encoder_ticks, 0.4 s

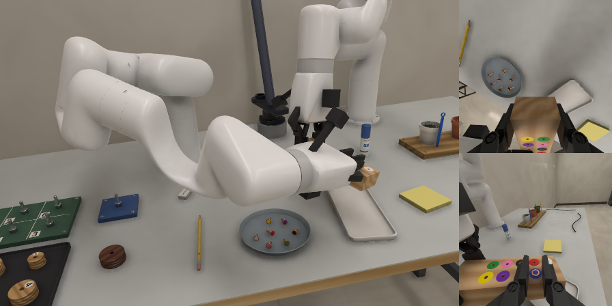R joints -60 73 74 112 9 55 -98, 533 -115 158, -25 94 -22, 96 22 -14, 19. L joints 20 20 35 112 -21 39 -93, 416 -125 153, 17 -16 -97, -34 92 -21, 56. Camera 1022 -535 482, -85 31 -43, 37 92 -8
1366,2880,2892,3319,2153,2677,932,19,2278,2274,2442,3327,1813,2495,995,56

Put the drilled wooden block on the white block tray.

1364,2876,2897,3320,2156,2679,936,18,2279,2272,2441,3328,1810,2495,997,34
